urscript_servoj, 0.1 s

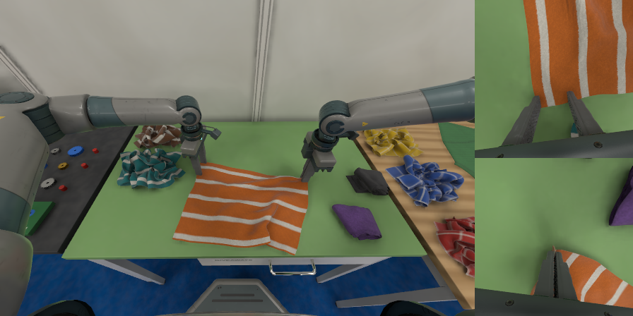R joints 107 47 -122 122 -91 67 -18, 505 -245 843, 0 0 -100, -100 -1 0, 3. L joints 88 34 -100 106 85 -80 -27, 580 146 816, 1 0 -100, -99 17 -1, 51. Torso joints 643. Base. Head 0 48. Camera 135 0 1366, 67 0 -75, 0 -100 0
servoj([1.8681, 0.8124, -2.1310, 2.1343, -1.5811, 1.1725, -0.3182]) # right
rq_move(250) # right
servoj([1.5383, 0.5905, -1.7480, 1.8464, 1.4793, -1.3897, -0.4757]) # left
rq_move(154) # left
set_torso([0.643])
set_base([0.000, 0.000, 0.0000])
set_head([0.0012, 0.8378])

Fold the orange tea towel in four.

rq_move(252) # right
servoj([1.5325, 0.5939, -1.7461, 1.8453, 1.4781, -1.3820, -0.4802]) # left
rq_move(159) # left
set_base([0.000, 0.000, 0.0001])
